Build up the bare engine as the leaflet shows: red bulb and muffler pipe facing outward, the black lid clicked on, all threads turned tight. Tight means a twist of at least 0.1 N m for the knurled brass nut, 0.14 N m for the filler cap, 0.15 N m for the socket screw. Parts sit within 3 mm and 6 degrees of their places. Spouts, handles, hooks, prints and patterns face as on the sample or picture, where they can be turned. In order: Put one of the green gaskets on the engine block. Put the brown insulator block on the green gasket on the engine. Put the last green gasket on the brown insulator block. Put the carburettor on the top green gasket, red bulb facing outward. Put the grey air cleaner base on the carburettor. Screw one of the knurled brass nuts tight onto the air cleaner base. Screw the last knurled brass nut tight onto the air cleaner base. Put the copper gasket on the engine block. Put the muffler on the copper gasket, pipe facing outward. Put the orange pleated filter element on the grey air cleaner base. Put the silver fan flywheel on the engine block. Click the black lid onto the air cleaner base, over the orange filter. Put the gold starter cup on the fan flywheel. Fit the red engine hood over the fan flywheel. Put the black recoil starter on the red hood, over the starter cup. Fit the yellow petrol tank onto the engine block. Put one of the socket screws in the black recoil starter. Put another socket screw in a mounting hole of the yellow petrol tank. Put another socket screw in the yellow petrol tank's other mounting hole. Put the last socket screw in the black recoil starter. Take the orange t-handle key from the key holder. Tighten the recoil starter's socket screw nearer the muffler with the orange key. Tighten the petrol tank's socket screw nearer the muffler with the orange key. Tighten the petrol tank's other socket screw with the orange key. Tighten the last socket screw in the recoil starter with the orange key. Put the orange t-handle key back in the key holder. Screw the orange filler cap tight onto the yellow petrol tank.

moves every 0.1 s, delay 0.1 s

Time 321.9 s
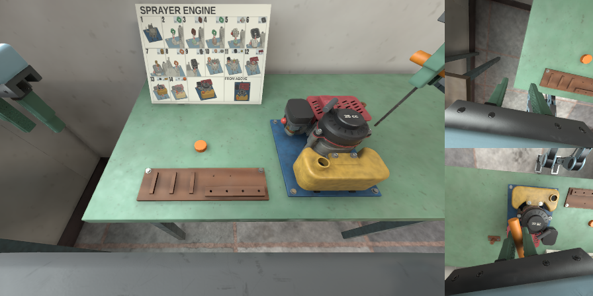C555 R581540311502600499406501467015e630517261 L420554300500600501600500500044e363521253 E500554

hold
hold
R500502500
R500503500
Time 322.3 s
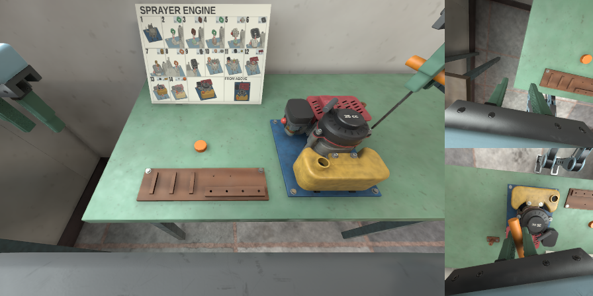C555 R581541311501600499406501466015e630518261 L420553300500600501600500500044e363521253 E500554

R500504500
R500504500501503500500
R500502500501521500500
R500501500500541500500
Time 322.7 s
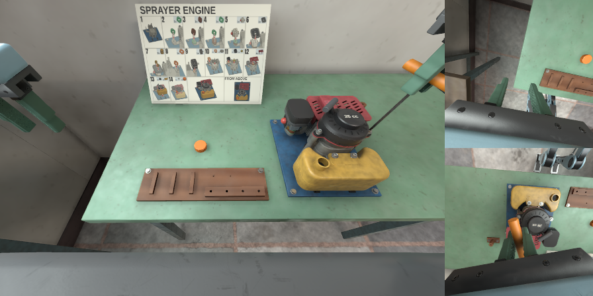C555 R581543311501600500404501472015e631519261 L420553300500600501600500500044e363521253 E500554

R500501501500549500500e499495499
R500501501500551500500
R500499500500551500500
R500500500500547500500e500496498
